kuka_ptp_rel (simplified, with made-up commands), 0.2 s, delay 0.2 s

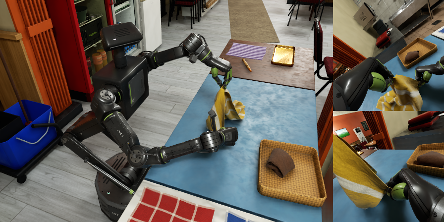R joints 61 30 -36 70 99 -72 18, 581 -91 875, -36 75 -56, 91 42 -1, 0, tips 14 44 124, 22 50 126, 4 47 126, -12 47 122, -27 49 109. L joints 113 1 -71 71 58 -101 67, 549 -47 1080, 21 3 -98, -97 -9 -21, 0, tips 15 -40 123, 22 -52 126, 5 -45 124, -13 -47 122, -28 -49 109. Torso joints 232. Base. Camera 712 -1062 1661, -32 75 -58, 93 37 -3

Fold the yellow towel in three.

R: PTP_REL {A1 0.19, A2 0.24, A3 0.00, A4 0.52, A5 -0.31, A6 0.16, A7 0.31}
L: PTP_REL {A1 0.05, A2 0.33, A3 0.04, A4 0.39, A5 -0.13, A6 0.06, A7 0.00}
